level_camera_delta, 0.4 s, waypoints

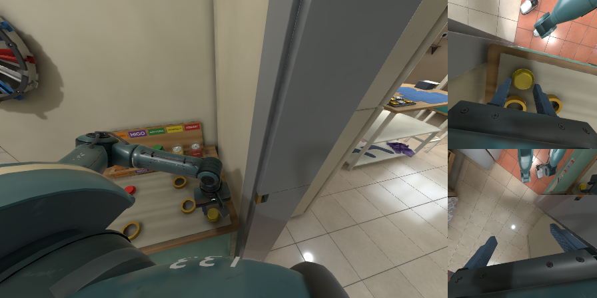R 354 100 86, 0 100 0, -88 0 48, 110. L -39 520 275, -1 100 0, -97 -1 -24, 46. Base. Head 29 40. Camera 1391, 0 64 76, 100 0 0

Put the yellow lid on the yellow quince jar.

R500500500 L499523499 B500500500
